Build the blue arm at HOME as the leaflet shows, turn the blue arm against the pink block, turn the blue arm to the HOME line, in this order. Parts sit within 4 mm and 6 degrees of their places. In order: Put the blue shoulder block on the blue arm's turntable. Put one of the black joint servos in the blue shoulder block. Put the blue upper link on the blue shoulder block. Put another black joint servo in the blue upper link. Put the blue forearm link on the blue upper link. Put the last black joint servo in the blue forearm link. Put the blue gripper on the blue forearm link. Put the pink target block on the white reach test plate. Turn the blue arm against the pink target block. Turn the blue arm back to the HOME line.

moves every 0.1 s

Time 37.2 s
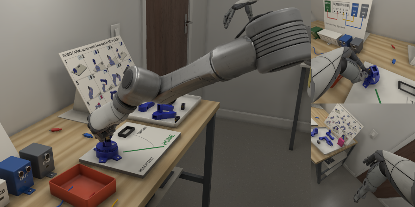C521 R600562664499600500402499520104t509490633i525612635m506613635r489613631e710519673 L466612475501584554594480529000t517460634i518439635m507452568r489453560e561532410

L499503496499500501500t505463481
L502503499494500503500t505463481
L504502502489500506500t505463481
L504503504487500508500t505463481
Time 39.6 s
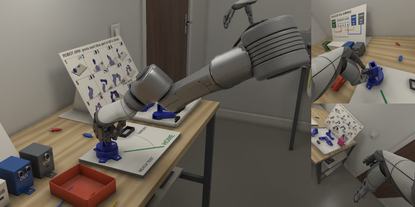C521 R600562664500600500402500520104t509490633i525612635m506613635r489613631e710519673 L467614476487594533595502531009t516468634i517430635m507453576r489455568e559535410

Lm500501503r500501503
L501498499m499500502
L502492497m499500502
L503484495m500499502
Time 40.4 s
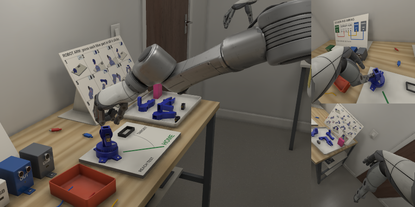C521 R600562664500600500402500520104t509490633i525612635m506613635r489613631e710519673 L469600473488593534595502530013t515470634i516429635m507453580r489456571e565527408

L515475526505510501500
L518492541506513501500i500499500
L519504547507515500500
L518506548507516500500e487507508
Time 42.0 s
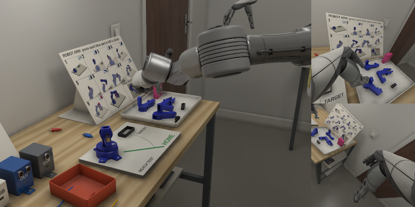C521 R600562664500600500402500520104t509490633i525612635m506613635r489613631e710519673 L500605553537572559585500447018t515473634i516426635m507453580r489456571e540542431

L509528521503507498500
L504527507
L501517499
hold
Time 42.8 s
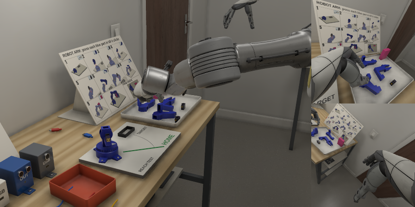C521 R600562664500600500402500520104t509490633i525612635m506613635r489613631e710519672 L501614556541570558582499443018t515473634i516426635m507453580r489456571e536549436

L502505500
L504513503
L506522507500500501500
L507526510
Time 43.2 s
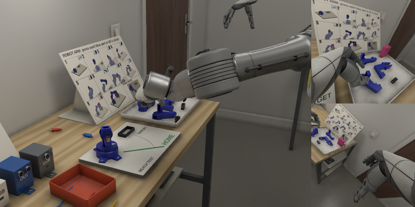C521 R600562664499600500402499520104t509490633i525612635m506613635r489613631e710519672 L502621558540571558582500443018t515473634i516426635m507453580r489456571e536555437

L507523509
L506515507
L504507504
hold
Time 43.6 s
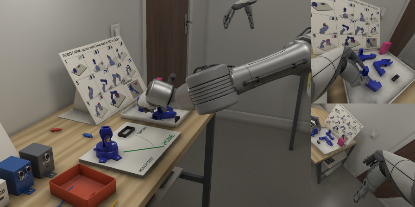C521 R600562664499600500402500520104t509490633i525612635m506613635r489613631e710519672 L504627561540571558582500443018t515473634i516426635m507453580r489456571e536565439

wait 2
Lt501497500i500503500
L501499500t501495500i500505500
hold
Lt501496500i500505500
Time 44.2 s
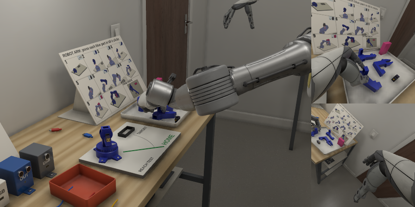C521 R600562664500600500402500520104t509490633i525612635m506613635r489613631e710519672 L504627562540571558582500443012t515469634i516429635m507453580r489456571e536565439

Lt500497500i500505500
Lt500497500i500505500
Lt500497500i500505500
Lt501497500i501505500
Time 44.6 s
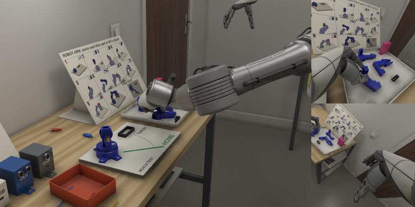C521 R600562664499600500402500520104t509490633i525612635m506613635r489613631e710519672 L504627562540571558582500443006t516466634i517434636m507453580r489456571e536565439

Lt499500500i500502500
Lt501485495i503516494m500500498r500500498
Lt503470488i505529486m500500496r500500497
Lt505460480i508537478r500500497
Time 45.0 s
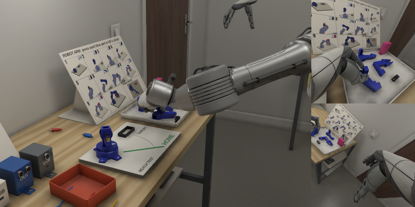C521 R600562664499600500402500520104t509490633i525612635m506613635r489613631e710519672 L504627562540571558582500443004t516465634i518437635m507453578r489456570e536565439

Lt505461481m500500497r500500497
Lt505461481i507537479m500500497r500500497
Lt505461481m500500497r500500497
Lt505461481m500500497r500500497
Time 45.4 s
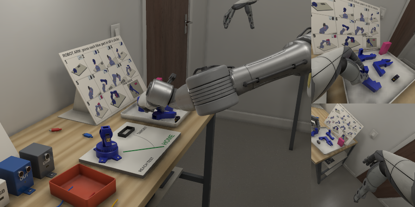C521 R600562664499600500402500520104t509490633i525612635m506613635r489613631e710519672 L504627562540571558582500443003t516464634i517438635m507453574r489456566e536565439

Lt505461481m500500497r500499497
Lt505461481m500500497r500499497
Lt505461481m500500497r500499497
Lt505461481m500500497
L501495499t505461481m500499497r500499498
L501488499t505461481
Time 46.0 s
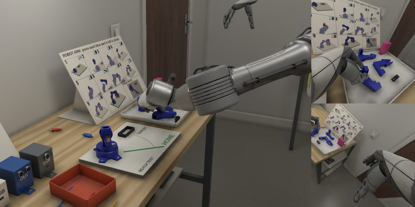C521 R600562664500600500402500520104t509490633i525612635m506613635r489613631e710519672 L504626562540571558582500443003t516464634i517438635m507452569r489455561e536565439

L501479499t505461481r500498499
L501471499t505461481
L501469500t505461481
L501474500t505461481
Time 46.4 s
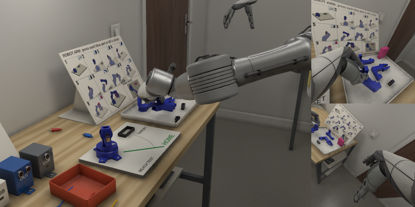C521 R600562664500600500402500520104t509490633i525612635m506613635r489613631e710519672 L504616561540571558582500443003t516464634i517438635m507451568r489453560e536557437

L502483499t505461481
L501492499t505461481
Lt505461481
Lt505461481
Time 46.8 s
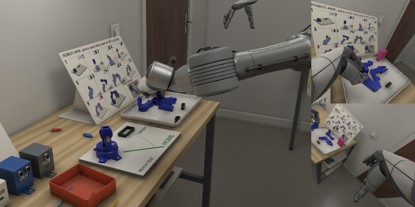C521 R600562664500600500402500520104t509490633i525612635m506613635r489613631e710519672 L504612562540571558582500443003t516464634i517438635m507451568r489453560e536554437

Lt505461481
L501498497499502501500t505461481
Re497503502 L499496493498506503500t505461481e495469508
L496493489496509505500t505461481e494453513
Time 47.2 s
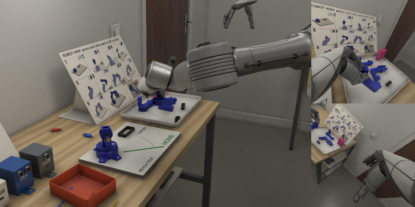C521 R600562664500600500402500520104t509490633i525612635m506613635r489613631e710519673 L504612561541572557581500442003t516464634i517438635m507451568r489453560e535549438

L493491486495511507500t505461481e496452513
L494491485494512508500t505461481
L495490483493514508500t505461481
L496489482492516509500t505461481
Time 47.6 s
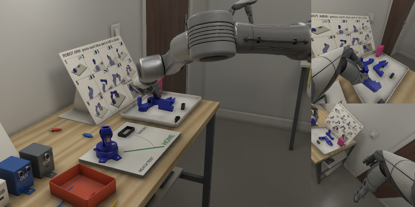C521 R600562664500600500402500520104t509490633i525612635m506613635r489613631e710519673 L501609555541579545571504429003t516464634i517438635m507451568r489453560e535535441

L495489481492517509500t505461481
L494489481492517509500t505461481
L494490480493517509500t505461481
L494490480494517510500t505461481
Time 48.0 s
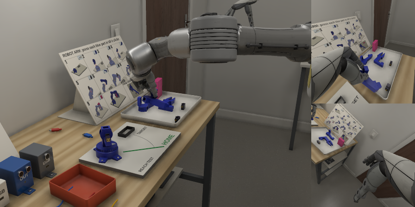C521 R600562664499600500402500520104t509490633i525612635m506613635r489613631e710519673 L498605545538589525549503413003t516464634i517438635m507451568r489453560e536536439

L494491480496516511500t505461481
L494492479498516511500t505461481
L494493478500516511500t505461481
L495493478501516512500t505461481
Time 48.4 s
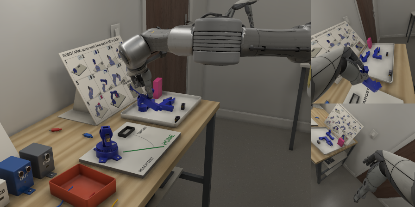C521 R600562664499600500402499520104t509490633i525612635m506613635r489613631e710519673 L495602536527595514527507404003t516464634i517438635m507451568r489453560e537537436

L495494478502516512500t505461481e505500492
L494494478502516512500t505461481e504498494
L494494479502515512500t505461480e504502493
L495494479502515512500t505461480e504503493
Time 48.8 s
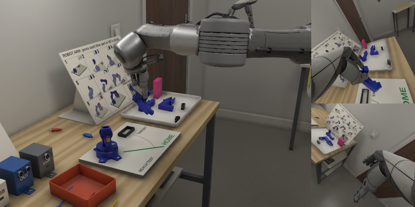C521 R600562664499600500402499520104t509490633i525612635m506613635r489613631e710519673 L492600527512598513503512401003t516464634i517438635m507451568r489453560e540536431

L495494478502516511500t505461481e504501494
L495494478502516511500t505461481
L495494479502515512500t505461481
L495495478502515512500t505461481
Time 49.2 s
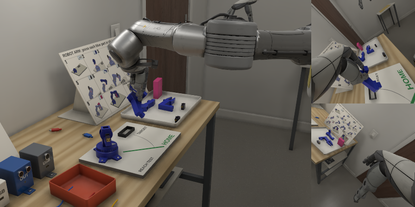C521 R600562664499600500402500520104t509490633i525612635m506613635r489613631e710519673 L489598519498599515478514403003t516464634i517438635m507451568r489453560e543536427

L495494478502516512500t505461481
L494494478502516512500t505461481
L494494479502515511500t505461481
L495495478502515511500t505461481
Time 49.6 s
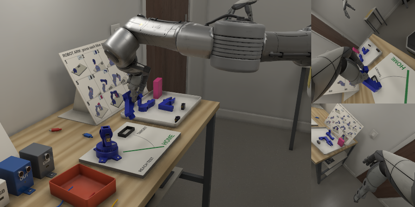C521 R600562664499600500402500520104t509490633i525612635m506613635r489613631e710519673 L486596510485597520455511412003t516464634i517438635m507451568r489453560e545536424

L495495477502516512500t505461481
L494494477503516512500t505461481
L494494477505516510500t505461481
L494494477507516508500t505461481
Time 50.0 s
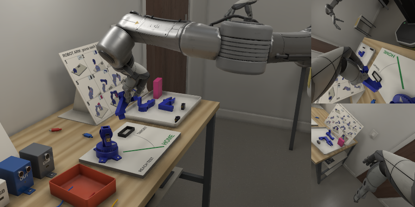C521 R600562664499600500402499520104t509490633i525612635m506613635r489613631e710519673 L483593501474592530434506425003t516464634i517438635m507451568r489453560e548537421

L493495477508516507500t505461481
L493495477509515507500t505461481e497504502
L492494477509515506500t505461481
L492494476509516506500t505461481
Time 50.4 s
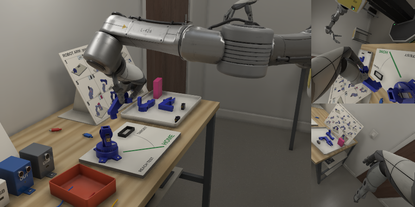C521 R600562664499600500402500520104t509490633i525612635m506613635r489613631e710519673 L480591492474584547418507443003t516464634i517438635m507451568r489453560e548538421

L493495477510516506500t505461481
L493496478510516506500t505461481
L493502479509515505500t505461481
L494509482507513504500t505461481
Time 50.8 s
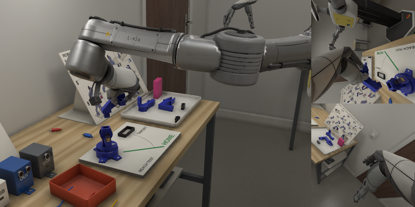C521 R600562664499600500402499520104t509490633i525612635m506613635r489613631e710519673 L477589484479575563408506461003t516464634i517438635m507451568r489453560e545543424

L497516489504508503500t505461481
L500518496t505461481
L502512499t505461481
L502503500t505461481
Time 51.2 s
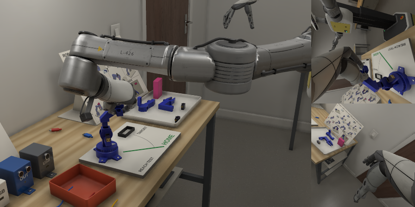C521 R599562664500600500402500520104t509490633i525612635m506613635r489613631e710519673 L476595480483571569404505471003t516464634i517438635m507451568r489453560e543548426

Lt505461481
Lt505461481
L501500500t505461481
L502503500502501501500t505461481
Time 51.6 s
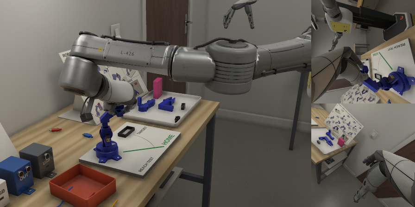C521 R600562664500600500402500520104t509490633i525612635m506613635r489613631e710519673 L476596480482571568405505471003t516464634i517438635m507451568r489453560e543548426

L503505500504501502500t505461481
L503505500t505461481
L503503500t505461481
L502502500t505461481
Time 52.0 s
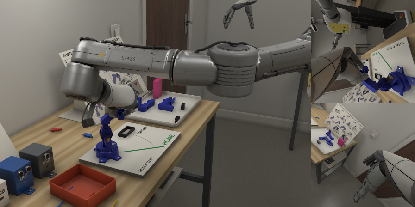C521 R600562664499600500402500520104t509490633i525612635m506613635r489613631e710519673 L477598480482568571404504472003t516464634i517437635m507451568r489453560e543549425

L500503499t505461481
L500503500t505461481
L501504501t505462481
L500505501t505462481i508538478
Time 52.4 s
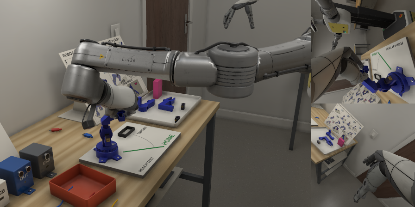C521 R600562664499600500402499520104t509490633i525612635m506613635r489613631e710519673 L477599480482568571404504472003t516463633i517437635m507451568r489453560e543550426

L499506501t505462481
L499507501500500499500t504464482
L498507502t504465483
L498507502499500498500t504467484
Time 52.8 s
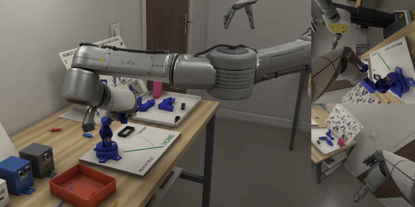C521 R600562664499600500402499520104t509490633i525612635m506613635r489613631e710520673 L477601480483568571404505472000t517458632i517432636m507452568r489453560e543551426

L498507501t503470485
L498506500t503472486i509545476
Lt502473487
Lt502475488
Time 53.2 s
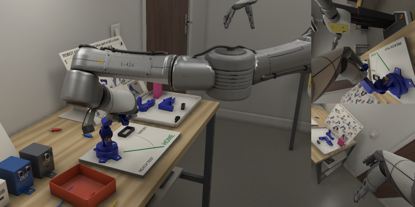C521 R600562664499600500402499520104t509490633i525612635m506613635r489613631e710520673 L477602480484569571404505472000t518456631i516430637m507452568r489453560e542552427

Lt502475488
Lt501475488
L498504500499500499500t501475488i509547475
L498505500499500498500t501475488
L498504501499499498500t501475488
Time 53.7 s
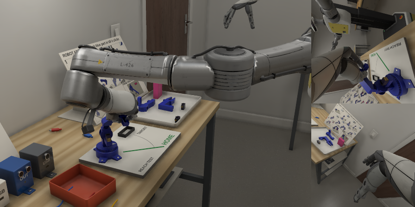C521 R600562664499600500402499520104t509490633i525612635m506613635r489613631e710520673 L477603480485569570404506473000t518456631i517430637m507452568r489453560e542552428

Lt501476489
Lt501476489
L497503500t501476489i509548474
Lt501476489
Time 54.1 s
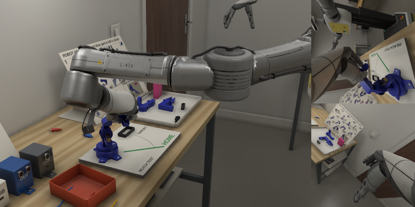C521 R600562664499600500402499520104t509490633i525612635m506613635r489613631e710520673 L477603480485570570404507472000t518455631i517429637m507452568r489453560e541552428

Lt500477489
L498502500t500477489
Lt500477490
L498500500t500478490
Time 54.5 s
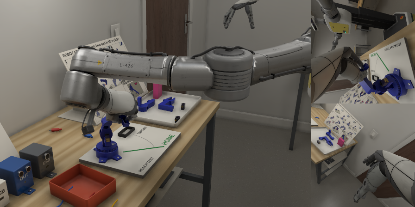C521 R600562664499600500402499520104t509490633i525612635m506613635r489613631e710520673 L477603480485570570404507472000t518455631i516429637m507452568r489453560e541552428

L498497500t500478490i510549473
L499493499500500501500t500477489i510550472
L499491499501500502500t499477489
L500489499t499476489i510549472
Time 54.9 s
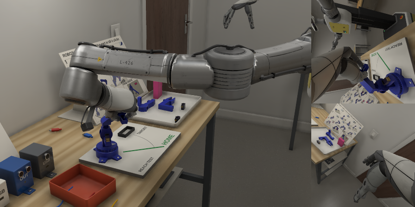C521 R600562664500600500402500520104t509490633i525612635m506613635r489613631e710520673 L476600480484569570404506472000t517458632i516431636m507452568r489453560e542551427

L501488499501500501500t500474488
L502489499501500502500t500470486i509545474
L502491499t502466484i509542475
L502494500t502465484
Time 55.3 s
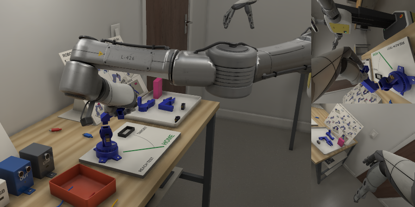C521 R600562664500600500402500520104t509490633i525612635m506613635r489613631e710519673 L476597480482568571404504472002t516463634i517436635m507452568r489453560e543549426

Lt502466484
Lt502466484
Lt502466484
Lt502466484
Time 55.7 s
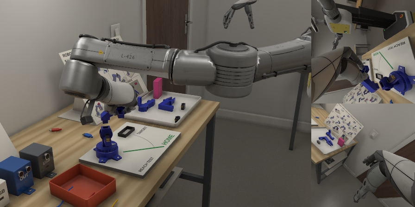C521 R600562664500600500402500520104t509490633i525612635m506613635r489613631e710519673 L476596480482568571404504472002t516463634i517436635m507452568r489453560e543549426

L501499500497500498500t502466484i509541476
L500500500492500496500t502466484
L499500501490501495500t502466484
L499500501490501495500t502466484
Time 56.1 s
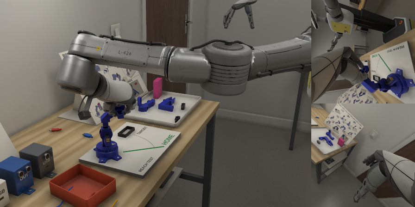C521 R600562664500600500402500520104t509490633i525612635m506613635r489613631e710519673 L476597480487576564404507472002t516463634i517436635m507452568r489453560e541549429

L501501501493500497500t502466484
L502502500497500499500t502465484
L502502498t502465483
L501502498t502466483
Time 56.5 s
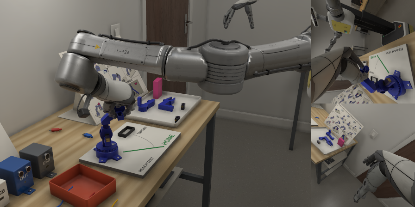C521 R600562664499600500402499520104t509490633i525612635m506613635r489613631e710519673 L476598480489579560404508472002t516463634i517436635m507452568r489453560e539549431

L501502499t502466483
L501503500t502465483
L501503501t502466484
L501504501t501466484
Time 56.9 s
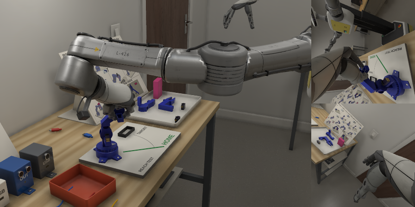C521 R600562664500600500402500520104t509490633i525612635m506613635r489613631e710519673 L476600480489579560404508472002t516463633i517436635m507452568r489453560e539550431

L501504501499500500500t501466484
L501504501499500499500t501466484
L501504501t501466484
L501504501499500499500t501466484
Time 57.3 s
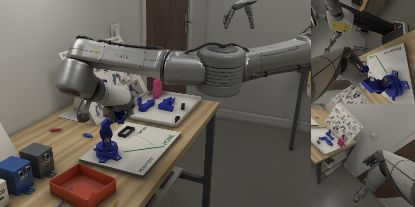C521 R600562664499600500402500520104t509490633i525612635m506613635r489613631e710519673 L476602480490580560404508472002t516462633i517436635m507452568r489453560e539551432

L501503500t501466484i509542476
Lt501466484
Lt501466484
Lt501466484
Lt501466484
L501501500501500500500t501466484
L501500499501500501500t501466484
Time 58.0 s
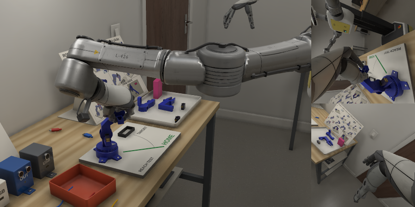C521 R600562664499600500402500520104t509490633i525612635m506613635r489613631e710519673 L476602480490580559404509472002t516462633i517436635m507452568r489453560e538551432

L501499499501500502500t501466484
Lt501466484
L501499500t501466484
Lt501466484
Lt501466484
Lt501466484
Lt500472488i507535482
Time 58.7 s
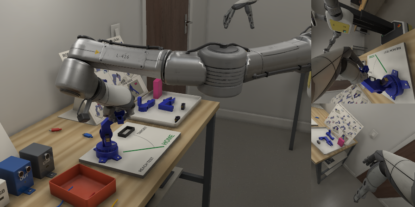C521 R600562664500600500402500520104t509490633i525612635m506613635r489613631e710519673 L476602480489579560404507472003t516463633i517436635m507452568r489453560e539551431

Lt500489496i503514495
L501500500t500501500i500499500
hold
Li499499500
L501500500t500501500
L501499499t500502500i500498500
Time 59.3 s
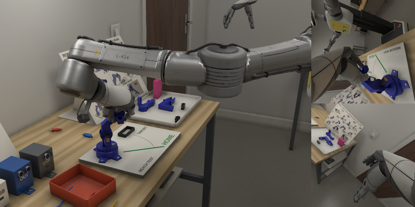C521 R600562664500600500402500520104t509490633i525612635m506613635r489613631e710519673 L476602480489579560404507472006t516465634i517433635m507452568r489453560e539551431

L502494495t499508500i500494500m500500502r500501503
L503486490t498510500i499489499m500500505r500501505
L504475486t499508500i500492500m500501504r500501506
L506466484t500498500i499501500m500501510r500503509
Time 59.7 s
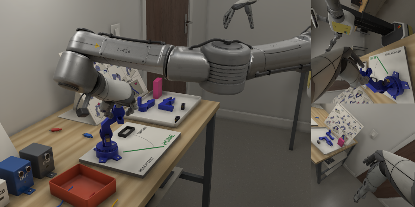C521 R600562664500600500402500520104t509490633i525612635m506613635r489613631e710519673 L476595476488579560404507472020t515474634i516423635m507452572r489454566e540549429

L511464496497501500500t501495501i500503501
L518469512494502499500i500504500e507480493
L524484531492503499500t500497500i500505500r500500501
L528500543491504500500t500492498i501509498r500500499
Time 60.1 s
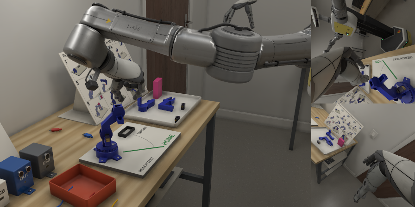C521 R600562664500600500402500520104t509490633i525612635m506613635r489613631e710518673 L482585480490583554404505474012t515469634i516428635m507453580r489457572e543541426

L530508549492508500500t500499500i500501500r500499500
L530506549493511501500i500501500
L530504550494514501500t500493498i501508498m500500499r500500499e485503521
L530503550494516501500t500501500i500499500m500500501r500501500
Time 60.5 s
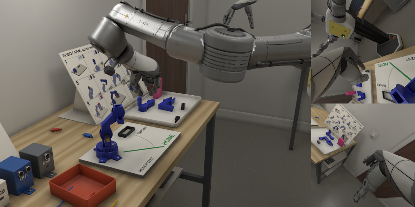C521 R600562664500600500402500520104t509490633i525612635m506613635r489613631e710519673 L496589503497590544400502491003t516463633i517436634m507453579r489456571e541542429

L530502550495516501500i500499500
L530502549495516501500r500500501
L529506548495517501500i499499501e479509539
L529510548496517501500e479511542
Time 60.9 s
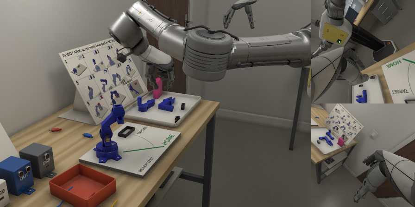C521 R600562664500600500402500520104t509490633i525612635m506613635r489613631e710519673 L508591524506593536401500515009t516467634i517432635m507453581r489457572e533545443

L528517546498518501500e481514543
Re497502501 L526525543499519500500e485519545
L523531538499518500500e488520542
L520536532500515501500
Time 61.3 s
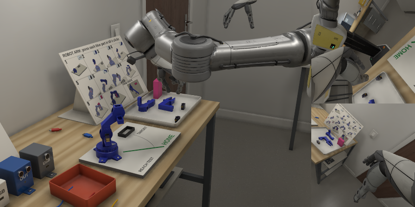C521 R600562664499600500402500520104t509490633i525612635m506613635r489613631e710519672 L518603542514594531408500540009t516467634i516432636m507453581r489457572e526551460

L513538519500509501500
L505533506
L501521499
L500507498501500500500
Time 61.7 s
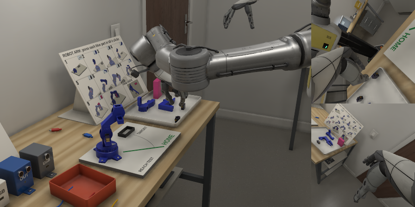C521 R600562664499600500402500520104t509490633i525612635m506613635r489613631e710519672 L520614545515594531411500545009t516467634i516432636m507453581r489457572e525560466

hold
L501499499
hold
hold
L500499498
